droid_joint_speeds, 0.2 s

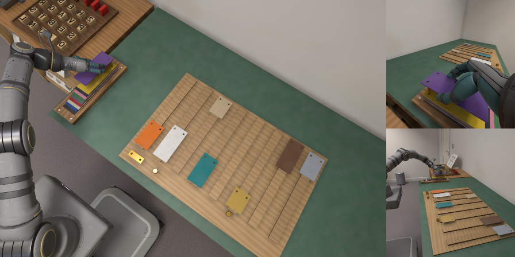R joints -38 56 18 57 108 -85 -18, 567 292 946, 65 1 -76, 13 -99 10, 49, tips 14 9 104, 18 67 106, 3 74 105. Torso joints 511. Base. Camera 331 -273 1702, 30 17 -94, 58 -81 4

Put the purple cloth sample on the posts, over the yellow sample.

[0.00, 0.02, 0.00, 0.03, -0.01, 0.02, 0.05, 0.57, 0.000, 0.000, 0.000, 0.000, 0.000, 0.000, 0.000, 0.000, 0.000, 0.000, 0.000, 0.000, 0.00]
